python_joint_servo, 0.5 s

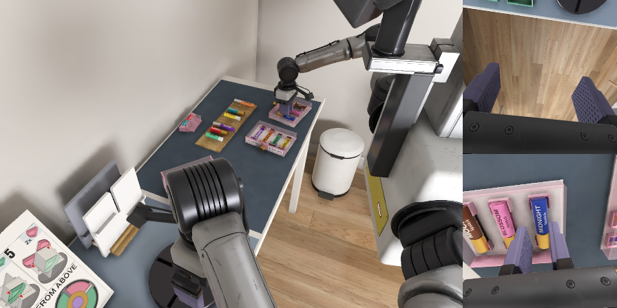R joints 89 100 -110 109 86 -74 32, 295 -577 47, -8 3 -100, 38 92 0, 24. L joints 121 63 -94 119 -66 103 40, 401 299 364, 2 0 -100, -32 -95 0, 94. Torso joints 367. Base. Camera 322 538 834, 13 -72 -68, -99 -16 -1
right.servo_j([1.548, 1.746, -1.921, 1.910, 1.494, -1.288, 0.564])
right.gripper.move(0.024)
left.servo_j([2.114, 1.093, -1.635, 2.076, -1.158, 1.802, 0.702])
left.gripper.move(0.094)
torso.move(0.367)
base.move(0.000, 0.000, 0.000)

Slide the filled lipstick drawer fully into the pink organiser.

right.servo_j([1.539, 1.764, -1.854, 1.888, 1.486, -1.334, 0.162])
right.gripper.move(0.009)
